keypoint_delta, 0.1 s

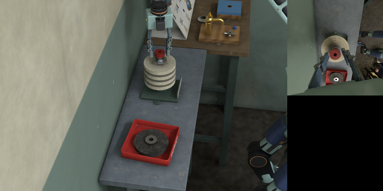R 31 1109 1558, 0 100 0, 99 0 11, 53. Base. Camera 2164, -2 65 76, 100 3 0

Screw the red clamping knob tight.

R500500500527500503473500497
